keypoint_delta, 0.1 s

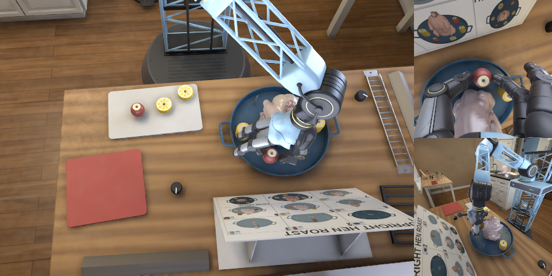R 206 863 331, -20 97 -12, -95 -16 27, 37, tips 0 -33 176, 30 95 176, 0 28 177, -30 95 177. Camera 949, 3 92 40, 100 -3 0

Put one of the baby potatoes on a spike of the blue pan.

R500502500486498504514503496t500507498i500500500m500490497r500500500
